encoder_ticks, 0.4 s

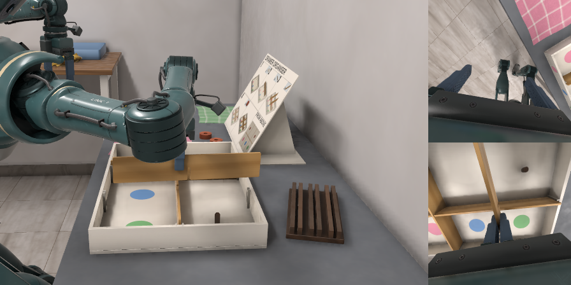R joints 120 90 -110 133 -82 97 78, 296 -343 925, -2 2 -100, -55 -83 0, 4. L joints 125 60 -100 123 -65 98 -117, 345 234 1025, 0 0 -100, 0 -100 0, 110. Torso joints 315. Base. Camera -395 -1098 1321, 69 65 -32, 69 -72 2
3414,3067,791,3562,1117,3150,2932,4,3469,2734,906,3444,1311,3160,712,110,315,0,0,2048

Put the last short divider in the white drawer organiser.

3406,3048,800,3608,1135,3133,3079,0,3469,2735,906,3444,1311,3159,712,110,315,0,0,2048
